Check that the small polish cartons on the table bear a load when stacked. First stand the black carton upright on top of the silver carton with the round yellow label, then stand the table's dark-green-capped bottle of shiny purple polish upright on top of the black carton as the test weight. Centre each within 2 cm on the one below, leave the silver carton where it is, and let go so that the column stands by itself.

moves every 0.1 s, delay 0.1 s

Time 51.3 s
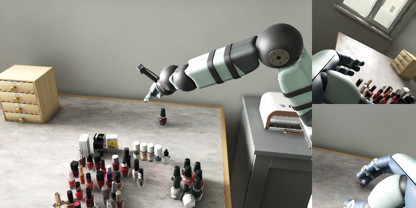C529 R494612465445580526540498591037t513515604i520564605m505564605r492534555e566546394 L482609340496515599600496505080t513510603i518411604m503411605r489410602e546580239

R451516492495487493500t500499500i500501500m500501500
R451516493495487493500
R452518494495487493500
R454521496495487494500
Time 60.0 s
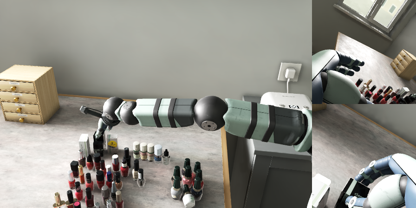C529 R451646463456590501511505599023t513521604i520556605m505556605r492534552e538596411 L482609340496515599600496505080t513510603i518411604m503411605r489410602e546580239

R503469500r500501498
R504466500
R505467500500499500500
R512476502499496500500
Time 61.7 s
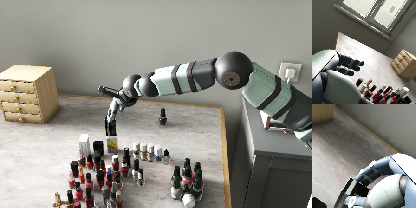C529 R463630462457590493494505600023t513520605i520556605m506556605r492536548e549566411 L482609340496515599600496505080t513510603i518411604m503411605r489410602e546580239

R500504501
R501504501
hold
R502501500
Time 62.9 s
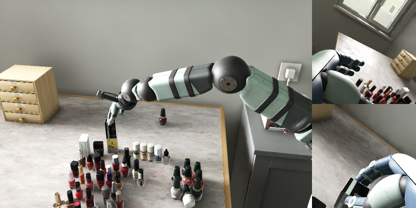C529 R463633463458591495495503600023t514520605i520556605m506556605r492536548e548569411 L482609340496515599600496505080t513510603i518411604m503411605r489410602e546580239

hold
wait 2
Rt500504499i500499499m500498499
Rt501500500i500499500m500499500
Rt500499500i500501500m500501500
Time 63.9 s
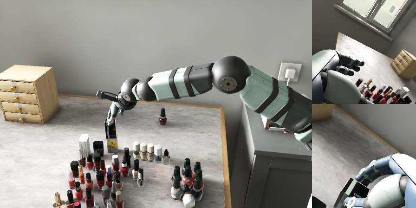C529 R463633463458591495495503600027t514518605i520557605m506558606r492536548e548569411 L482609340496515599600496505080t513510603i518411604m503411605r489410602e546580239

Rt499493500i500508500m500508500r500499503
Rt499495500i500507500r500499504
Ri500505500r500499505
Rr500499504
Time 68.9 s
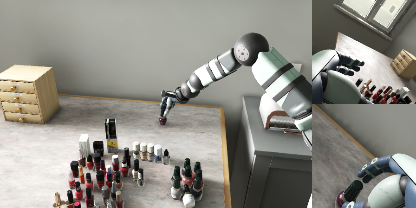C529 R510650508461592503490492599044t513511605i520568605m506568606r492534555e568563440 L482609341496515599600496505080t513510603i518411604m503411605r489410602e546580239

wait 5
R500499499
hold
hold
hold
Rt500504500i500497500m499496500
Rt500505500i500495500m499494500
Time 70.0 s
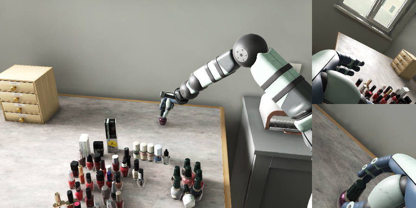C529 R510650507461592503490492599044t513511605i520568605m506568606r492534555e567563440 L482609340496515599600496505080t513510603i518411604m503411605r489410602e546580239

Ri500495500
Rt500505500i500495500m500494500
Rt500505500i500495500m500494500
Rt500505500i500495500m500494500
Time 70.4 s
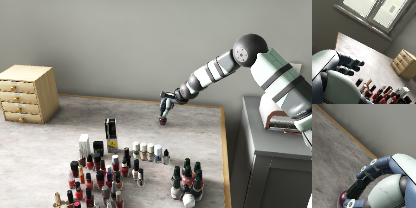C529 R510650507461592503490492599032t513517605i520562605m505561606r492534555e567563440 L482609340496515599600496505080t513510603i518411604m503411605r489410602e546580239

Rt500506500i500495500m500494500
Rt500506500i500495500m500494500
Rt500506500i500495500m500494500
Rt500506500i500495500m500494500
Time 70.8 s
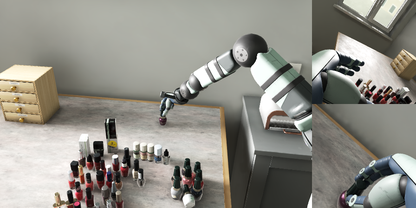C529 R510650507461592503490492599019t513523605i520556605m505553606r492534555e567563440 L482609340496515599600496505080t513510603i518411604m503411605r489410602e546580239

Rt500502499i500495500m500499499
Ri500495500
Rt500506498i500499499m500497498
Rt500511498i499498499m500494499r500500499
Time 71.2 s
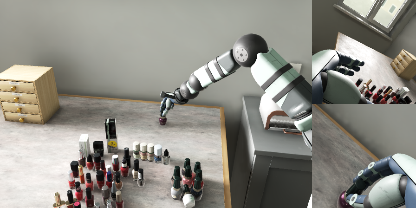C529 R510650507461592503490492599015t513524605i520552606m505552605r492534555e567563440 L482609340496515599600496505080t513510603i518411604m503411605r489410602e546580239

Rt501513497i499497498r500500497
hold
R501497499m500494497
R501494499t500510497m500494497r500500498
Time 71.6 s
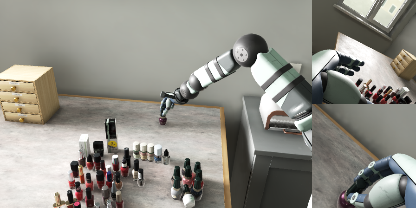C529 R510650507461592503490492599013t513526605i520552605m505551606r492534552e567563440 L482609340496515599600496505080t513510603i518411604m503411605r489410602e546580239

R501487500r500500498
R501478500
R501468499r500500498
R501460499t501511497i499495499m500493498r500500498
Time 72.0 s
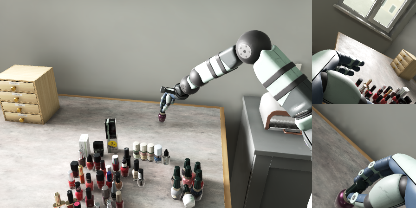C529 R510644507461592503490492599013t513526605i520552605m505551606r492534550e569561439 L482609341496515599600496505080t513510603i518411604m503411605r489410602e546580239

R499454498t501512497
R497450497t501514496i499494498m500492497r500501498
R492452491500498500500
R483458482500495500500
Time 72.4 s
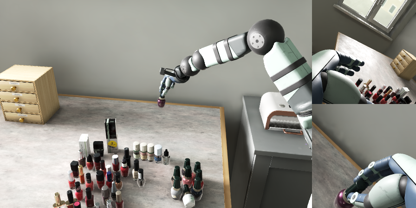C529 R509625506461592503490492599013t513526605i520552605m506551606r492534548e574552434 L482609340496515599600496505080t513510603i518411604m503411605r489410602e546580239

R475469474500493500500r500501499
R468480469500491500500
R465489466500490500500
R464493465500490500500
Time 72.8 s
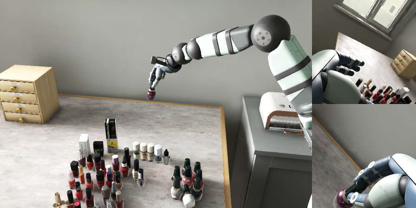C529 R497614495461592499479492597013t513526605i520552605m506551606r492535547e574548427 L482609340496515599600496505080t513510603i518411604m503411605r489410602e545580239

R465494464500490501500
R465494464500490501500
R465494465500490500500
R464494466500490500500
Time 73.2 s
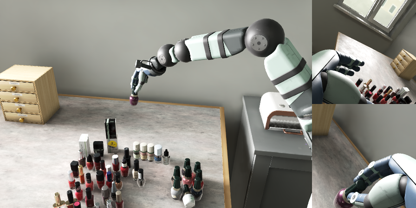C529 R482611480461592494465492593013t513526605i520552605m506551606r492536547e568549422 L482609340496515599600496505080t513510603i518411604m503411605r489410602e545580239

R466495467500490500500
R471498470500492501500
R477503476500494501500
R482507482500496500500
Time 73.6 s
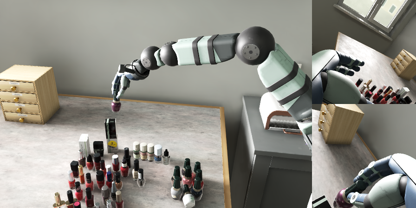C529 R468610467462592489453492588013t513526605i520552605m506551606r492536547e562553418 L482609340496515599600496505080t513510603i518411604m503411605r489410602e546580239

R488509488
R494509493
R498505496
hold
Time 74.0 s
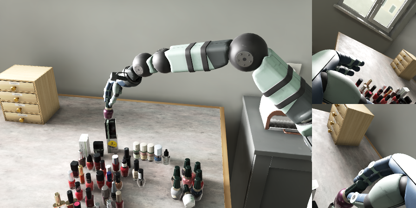C529 R463614462463592488451492587013t513526605i520552605m506551606r492536547e558557416 L482609340496515599600496505080t513510603i518411604m503411605r489410602e546580239

R501499500
hold
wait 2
Ri500495499m499492496r500501500
hold
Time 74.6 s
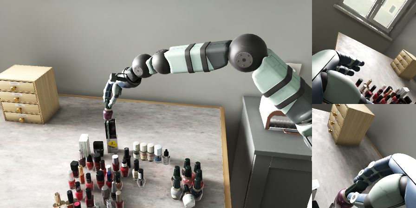C529 R463615462463592488451492587013t513526605i520552605m506551606r492536547e558557416 L482609340496515599600496505080t513510603i518411604m503411605r489410602e546580239

R502499501
hold
hold
hold
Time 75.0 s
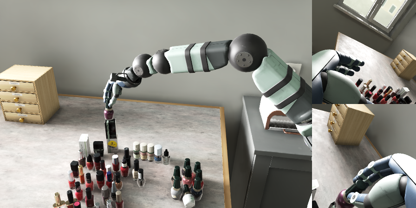C529 R463615462463592488451492587013t513526605i521552605m505551606r492536547e558557416 L482609340496515599600496505080t513510603i518411604m503411605r489410602e546580239

R501500500
R502502500
R502503501
R502503501500500499500
R502504500
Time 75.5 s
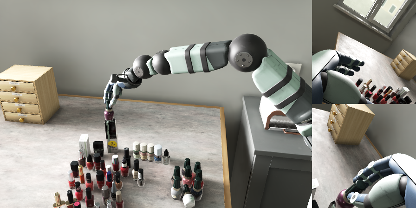C529 R463616463463592488451492587013t513526605i521552605m505551606r492536547e558557416 L482609340496515599600496505080t513510603i518411604m503411605r489410602e546580239

R501498500500500500500
R501496500
hold
hold
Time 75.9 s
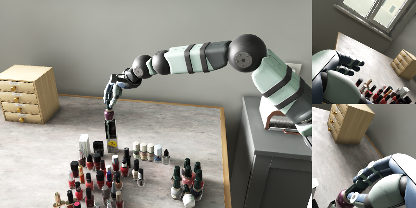C529 R463616463464592488451492587013t513526605i521552605m505551606r492536547e557557416 L482609340496515599600496505080t513510603i518411604m503411605r489410602e546580239

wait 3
R502501500
R502502500
R502502500
R501499500
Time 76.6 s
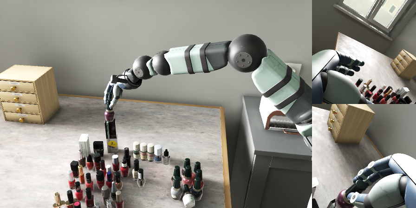C529 R463616463464592488451492587013t513526605i521552605m505551606r492536547e557557417 L482609340496515599600496505080t513510603i518411604m503411605r489410602e546580239

hold
R502498500
hold
hold
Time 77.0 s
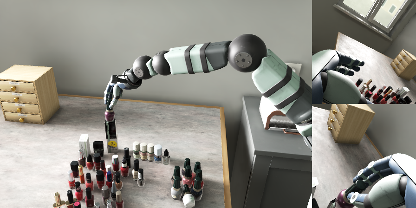C529 R463616463464592488451492587013t513526605i521552605m505551606r492536547e558557417 L482609340496515599600496505080t513510603i518411604m503411605r489410602e546580239

R501499500
hold
R501500500500500499500t502513496
R501500500
R501501500
R501501500
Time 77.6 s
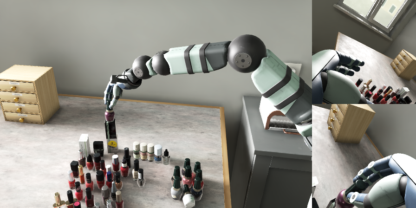C529 R463616463464593488451493587013t514526605i521552605m505551606r492536547e557557417 L482609340496515599600496505080t513510603i518411604m503411605r489410602e546580239

R501502500
R501502500
R501502500
R501499500
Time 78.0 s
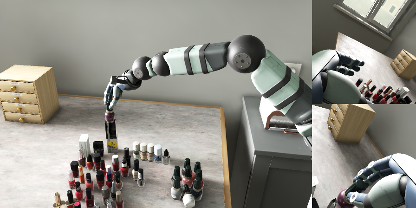C529 R463617463464593488451492587013t515526605i521552605m505551606r492536547e557558417 L482609340496515599600496505080t513510603i518411604m503411605r489410602e546580239

hold
hold
hold
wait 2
Rt500508498i499497499m500495498
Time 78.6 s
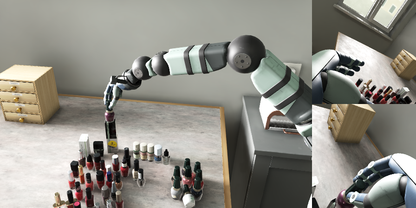C529 R463617463464593488451493587013t515526605i521552605m505551606r492536547e557558417 L482609340496515599600496505080t513510603i518411604m503411605r489410602e546580239

Rt500501500i500499500m500499500
Rt500499500i500501500m500501500
hold
Rt500499500i500501500m500501500
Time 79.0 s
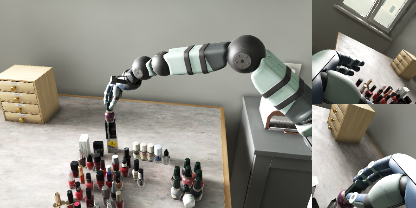C529 R463617463464593488451493587015t515525605i521552606m505551606r492536547e557558417 L482609340496515599600496505080t513510603i518411604m503411605r489410602e546580239

Ri500501500m500502500
Rt500496500i500504500m500505500
Rt499493499i500507499m500508499r500499503
Rt499491499i499510499m500510499r500499504
Rt499490499i499511500m500511499r500499504
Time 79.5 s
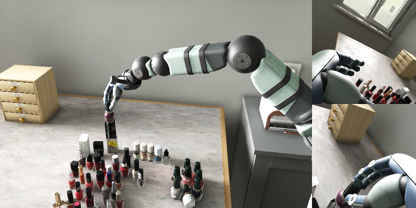C529 R463617463464593488451493587023t514521605i521556605m505556606r492536547e557558417 L482609340496515599600496505080t513510603i518411604m503411605r489410602e546580239

Rm500509500r500499505
Rt499495500m500505500r500499504
Rt499498500r500499504
hold
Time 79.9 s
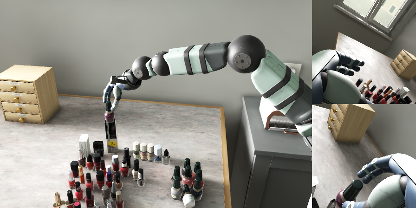C529 R463617463464593488451493587043t513512604i520567605m506567605r492535553e557558417 L482609340496515599600496505080t513510603i518411604m503411605r489410602e546580239

R502498500
R503493500
R505486501
R506477501
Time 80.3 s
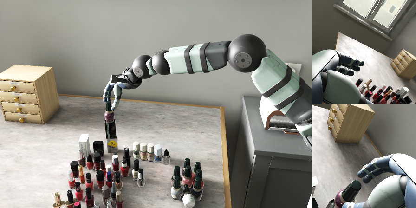C529 R464615463464593488451493587044t513511604i520567605m506567605r492534555e557557417 L482609340496515599600496505080t513510603i518411604m503411605r489410602e546580239

R509471501
R514470499
R521473495
R531477489
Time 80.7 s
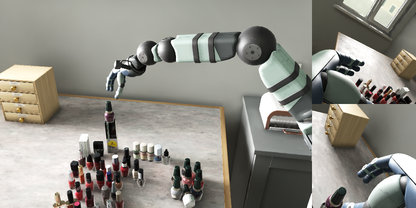C529 R468604463464593488451493587044t513511604i520567605m506568605r492534555e562552416 L482609340496515599600496505080t513510603i518411604m503411605r489410602e546580239

R538481485
R539484484
R532488486
R522492491
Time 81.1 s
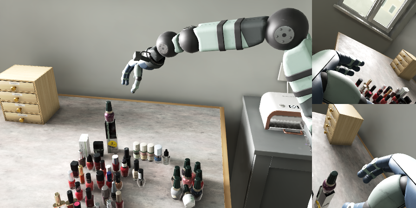C529 R484596456464593488451492587044t513511604i520567605m506568605r492534555e578540409 L482609340496515599600497505080t513510603i518411604m503411605r489410602e546580239

R513496495
hold
R502499500
hold
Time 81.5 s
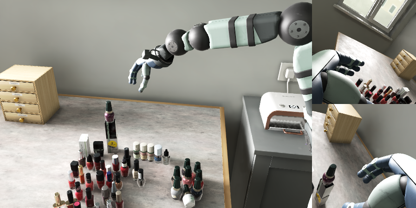C529 R487595455464593488451492587044t513511604i520567605m506568605r492534555e581538407 L482609340496515599600496505080t513510603i518411604m503411605r489410602e545580239

hold
hold
hold
hold
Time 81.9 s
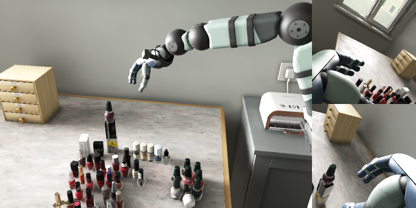C529 R487595455465593488451493587044t513511604i520567605m506568605r492534555e581538408 L482609340496515599600496505080t513510603i518411604m503411605r489410602e545580239

hold
hold
hold
hold
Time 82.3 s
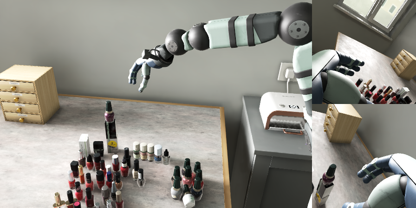C529 R487595455465593488451493587044t513511604i520567605m506568605r492534555e581538408 L482609340496515599600496505080t513510603i518411604m503411605r489410602e545580239

done
